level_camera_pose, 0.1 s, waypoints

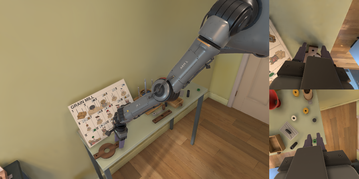R 442 765 1218, -15 97 21, 81 0 59, 19. L -178 890 651, -19 98 -11, 50 0 -86, 52. Base. Camera 908, -5 59 80, 100 9 0
R610691554485597521581500559019 L455723413481598489550500414052 B500500500

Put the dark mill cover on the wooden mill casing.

R610691554485596522581500559019 L455723413481598489552500414052
